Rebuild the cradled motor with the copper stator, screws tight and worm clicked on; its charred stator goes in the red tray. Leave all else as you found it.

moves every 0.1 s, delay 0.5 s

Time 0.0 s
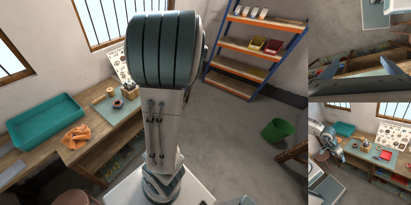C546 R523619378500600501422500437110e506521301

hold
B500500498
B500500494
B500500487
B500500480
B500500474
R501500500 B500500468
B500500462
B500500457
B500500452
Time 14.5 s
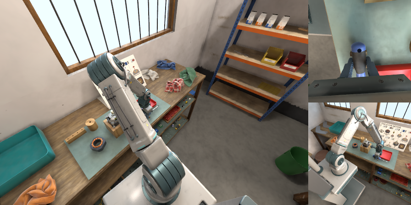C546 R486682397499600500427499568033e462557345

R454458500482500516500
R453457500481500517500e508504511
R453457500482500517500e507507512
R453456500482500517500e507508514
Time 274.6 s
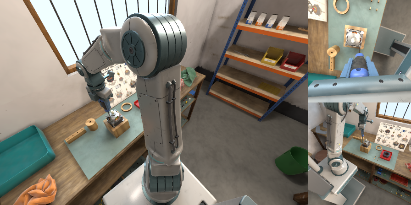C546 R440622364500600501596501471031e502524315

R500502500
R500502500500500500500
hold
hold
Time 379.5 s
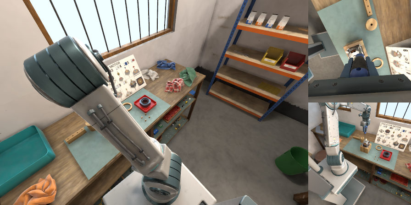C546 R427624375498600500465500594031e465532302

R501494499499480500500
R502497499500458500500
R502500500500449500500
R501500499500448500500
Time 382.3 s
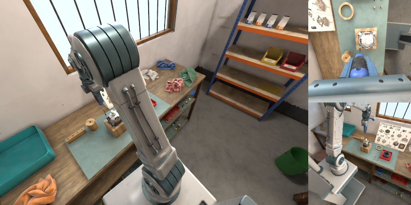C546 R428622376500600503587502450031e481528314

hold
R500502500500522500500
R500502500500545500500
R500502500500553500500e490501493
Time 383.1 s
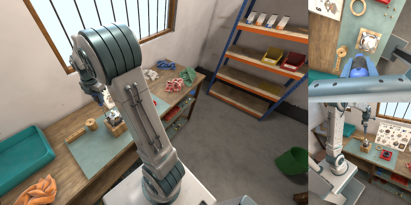C546 R428623376499600502584502446031e481529315

R501502499500555499500
R501502499501555499500
R501502499501554499500
R500502499500554499500
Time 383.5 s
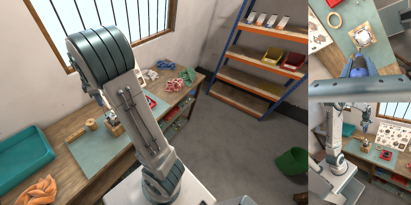C546 R428624376500600501521501402031e478529312

R500502499500554499500
R500502499500554499500e489503492
R501502499500554500500
R500502499500554499500
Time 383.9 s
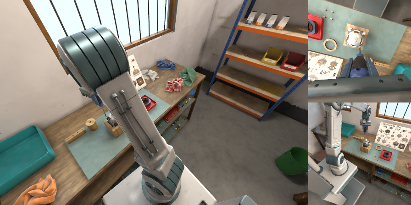C546 R429624375500600501444501417031e475529310

R500502499500555499500
R500502500499555499500
R500502500499554499500
R499502500499554499500
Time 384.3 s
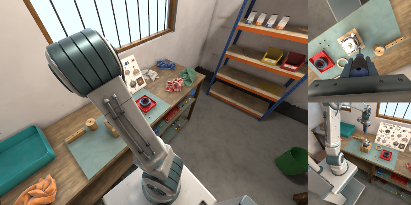C546 R428624375499600500402499482031e472530307

R499502499500554499500e484506490
R499502499500554499500
R499502500499554499500
R500502501499554499500
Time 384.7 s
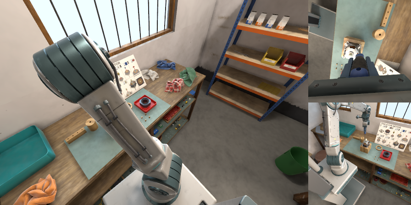C546 R428624375498600499419499559031e468531305

R500502500499551499500
R500498499500532499500
R500494499500508499500
R501494499499481500500
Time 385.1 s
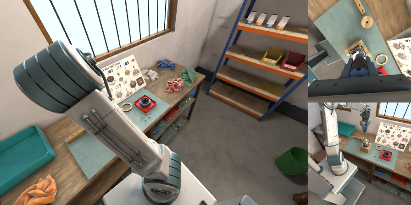C546 R427624375498600500486500599031e463533301

R502497500499459500500
R502499500500449500500
R501500499500447500500
R501500499500447500500
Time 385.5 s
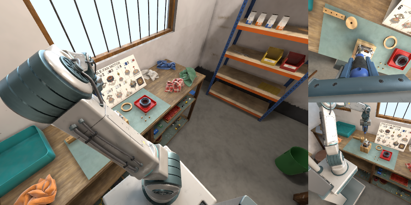C546 R427623375498600501531500595031e460535298

R501499500499447500500e509497507
R501499500499448500500
R501500500500448500500
R502500500500447501500
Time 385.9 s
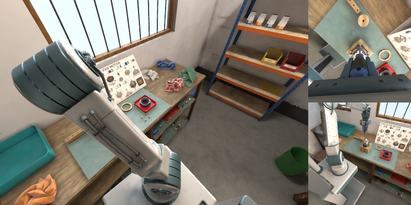C546 R428622375499600500463500593031e465532302

R502499500500447500500
R501499501500447500500
R501500501500447500500
R501500502500447500500
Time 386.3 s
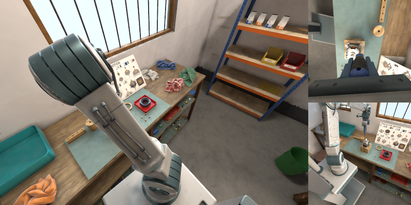C546 R428622375500600499408500538031e470531305

R501500502500447500500e504499504
R500500501500447500500
R500500501500448500500
R500499501500448500500
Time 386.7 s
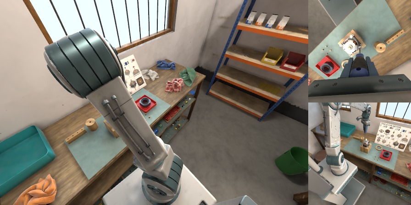C546 R429622375501600500408500460031e474529308

R499499501500447500500
R499500501500447500500
R499500501500447500500
R499499501500447500500
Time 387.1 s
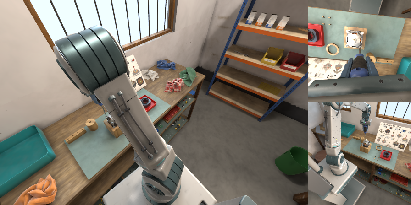C546 R429622376501600501465501407031e476529310

R499499500500447501500
R499499500500447501500
R499500500500451500500e502501503
R499504500500470500500
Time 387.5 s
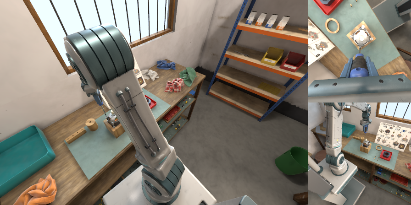C546 R429622376501600502542501409031e479529313

R499508499500489500500
hold
hold
hold
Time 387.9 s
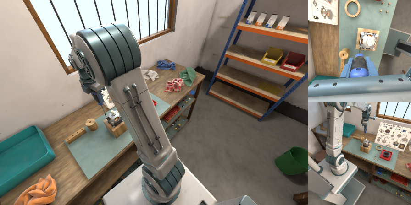C546 R428622376499600502594502465031e481528314

R500502500500523500500
R501502500500545500500
R501502500500553500500
R501502500500554500500
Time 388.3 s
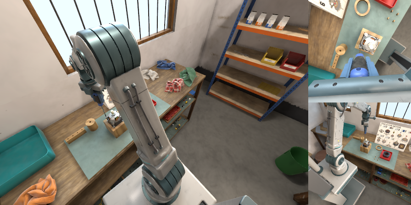C546 R428623376499600502597502475031e481529315

R501502500500554500500
R501502500500554500500
R501502500500554499500
R501502500500555499500
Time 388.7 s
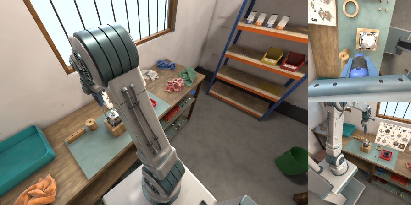C546 R428623376499600502564502423031e480529314

R501502499500555499500e490502493
R501502499500554499500
R500502499500554499500
R500502499500555499500
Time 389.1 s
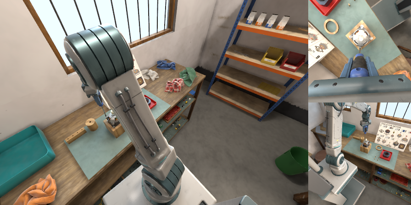C546 R429623376500600501500501400031e477529312

R500502499500555499500
R500502499500554499500
R500502499500554499500e489503492
R500502499500554499500
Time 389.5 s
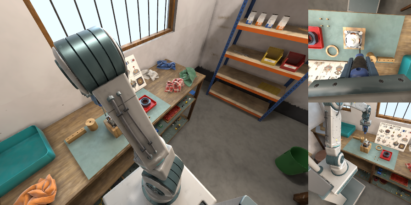C546 R429624375500600500428500431031e474530309

R500502499500554499500
R500502499500555499500
R500502500499555499500
R499502500499554499500e483507491
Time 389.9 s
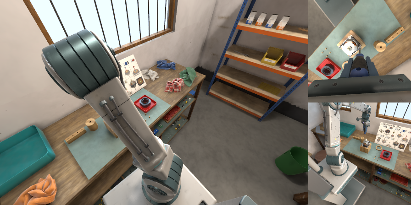C546 R428624375499600499400499505031e470530306

R499502500499554499500
R499502500500554499500
R500502500499554499500
R500502500499551499500
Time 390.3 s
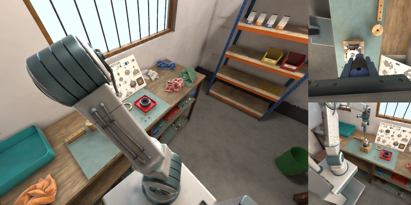C546 R428624375498600499434499575031e467532303

R500498500499532499500
R500495499500508499500
R501494499499481500500
R502497499499459500500
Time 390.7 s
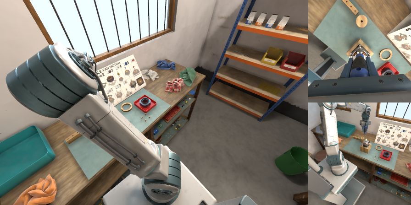C546 R427624375497600500508500600031e460534299

R502499500500449500500
R501499499500447500500
R501499499500447500500e511496507
R501500500500448501500
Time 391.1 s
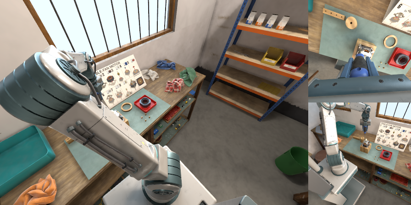C546 R427623375498600500523501597031e460535298

R501500500500448501500
R502499500500447500500
R502499500500447500500
R501500501500447500500
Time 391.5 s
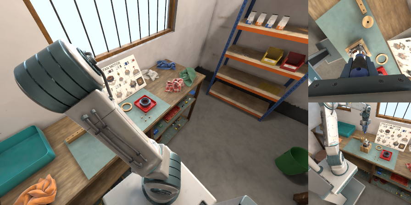C546 R428622375499600499447500585031e465532302

R501500501500447500500
R501500501500447500500
R501499501500448500500e505498504
R501499501500448500500
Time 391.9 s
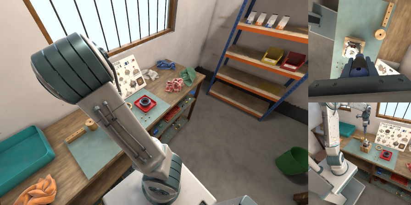C546 R429622375500600499402500521031e470530305

R500500501500447500500
R500500502500447500500
R500500502500447500500
R500500501500447500500
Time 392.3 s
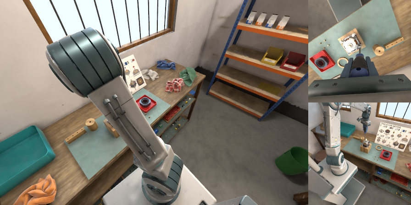C546 R429622375501600500422500437031e474530308

R499500501500447500500
R499499501500447500500
R499499501500447501500
R499499501500447501500e504499502
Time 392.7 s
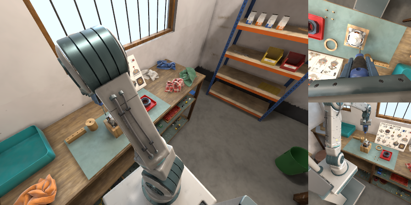C546 R429622376501600501491501400031e476529311

R499500500500448500500
R498501499501451500500
R499504500500469500500
R501506500500489500500
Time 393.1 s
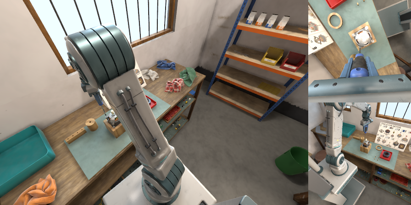C546 R428622376500600502558501418031e480529313

R500505500
R500502500
hold
hold
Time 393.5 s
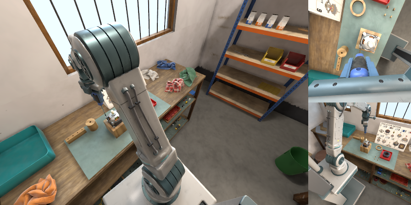C546 R428623376499600502596501471031e481529315

R500502500500523500500
R501502500500545500500
R501502500500553500500
R501502500500554500500
R501502500500554500500
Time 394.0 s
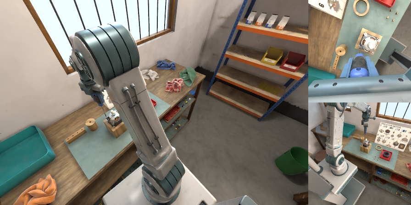C546 R428624376499600502596501472031e480529315

R501502500500554500500
R501502499500554500500
R500502499501554499500
R500502499500554499500e489502492
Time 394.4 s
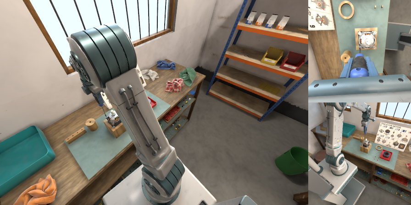C546 R428624376500600502562502421031e478529313

R500502499500554500500
R500502499500554499500
R500502499500554499500
R500502499500554499500
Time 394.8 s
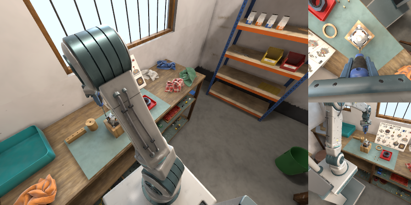C546 R429624376500600501487501401031e476529311

R500502499500554499500
R500502499500554499500
R500502500500555499500
R500502500500555499500e487505491
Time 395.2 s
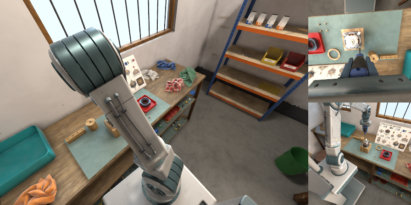C546 R429624375500600500420500440031e472530308

R500502500500554499500
R499502500500554499500
R499502500500554499500
R500502501499554499500
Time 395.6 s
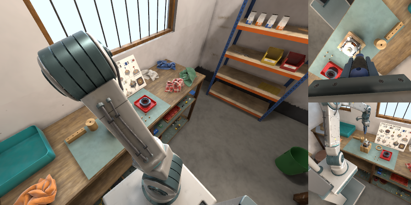C546 R428624375499600499401499516031e469531305

R500502501499554499500e481509490
R500502500500554499500
R499502500500550499500
R500498500500532499500
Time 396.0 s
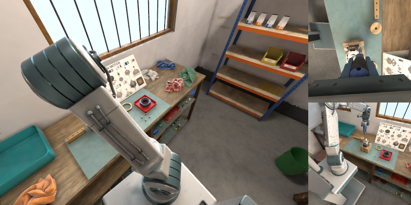C546 R428624375498600499443499582031e464533302

R500495500499509499500
R501495499499480499500
R502497500500458500500
R502499500500449501500
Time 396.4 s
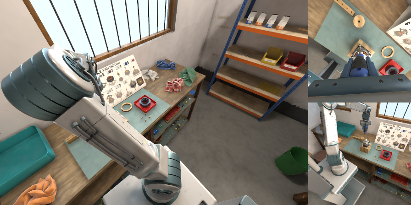C546 R427624375497600501519500598031e457536297

R501499499500448501500
R501499499500448500500
R501499499500447500500
R502500500500447500500e509497507
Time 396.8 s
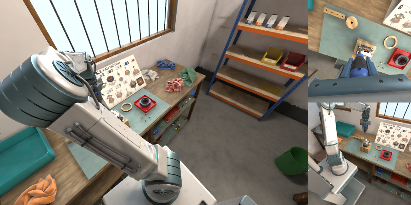C546 R428623375499600500515500599031e460535299

R502500500500447500500
R501500500500447500500
R502499501500447500500
R502499501500448500500
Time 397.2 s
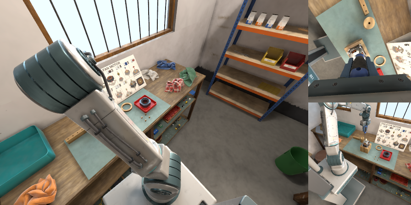C546 R428623375499600499440500580031e466532303

R501500501500448500500
R500500501500447500500
R501499501500447500500
R501499501500447500500
